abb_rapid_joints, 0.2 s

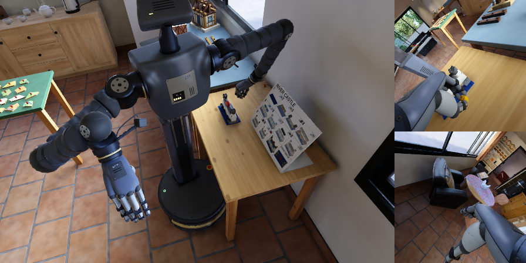R joints 63 67 -30 123 72 -99 42, 470 -317 501, 0 0 -100, 100 0 0, 96, tips 15 -12 123, 21 106 124, 4 106 125, -13 107 122, -28 104 102. L joints -15 96 -97 96 -1 29 -40, -118 493 96, 0 0 -100, 55 83 0, 7, tips 16 -32 124, 24 -55 125, 6 -53 125, -10 -40 59, -21 -40 53. Torso joints 785. Base. Camera 840 -278 1075, -63 28 -73, 48 87 -8
T_ROB_R: MoveAbsJ [63.1,67.5,-30.5,123.1,71.6,-98.8,42.5], vmax, fine, tool0;
T_ROB_R: g_MoveTo 96.0;
T_ROB_R: Set_thumb [14.9,-12.0,123.1];
T_ROB_R: Set_index [21.1,105.7,124.2];
T_ROB_R: Set_middle [4.0,106.3,125.3];
T_ROB_R: Set_ring [-12.5,106.7,121.6];
T_ROB_R: Set_little [-28.1,104.4,102.2];
T_ROB_L: MoveAbsJ [-15.4,95.5,-97.1,96.4,-0.7,28.9,-39.6], vmax, fine, tool0;
T_ROB_L: g_MoveTo 7.3;
T_ROB_L: Set_thumb [15.6,-32.1,123.6];
T_ROB_L: Set_index [24.2,-55.5,125.4];
T_ROB_L: Set_middle [5.9,-53.4,125.0];
T_ROB_L: Set_ring [-9.8,-40.2,58.9];
T_ROB_L: Set_little [-21.1,-39.8,53.0];
Set_torso [785.3];
Set_base [0.0,0.0,0.0];

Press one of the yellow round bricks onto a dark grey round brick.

T_ROB_R: MoveAbsJ [63.1,67.4,-30.5,123.1,71.7,-98.9,42.5], vmax, fine, tool0;
T_ROB_L: MoveAbsJ [-17.3,100.0,-101.0,111.2,-4.5,13.4,-49.2], vmax, fine, tool0;
T_ROB_L: g_MoveTo 0.0;
T_ROB_L: Set_thumb [16.3,-42.1,120.7];
T_ROB_L: Set_index [22.6,-49.2,123.1];
T_ROB_L: Set_middle [5.5,-49.7,122.4];
T_ROB_L: Set_ring [-9.9,-40.7,57.7];
T_ROB_L: Set_little [-20.8,-40.2,52.3];
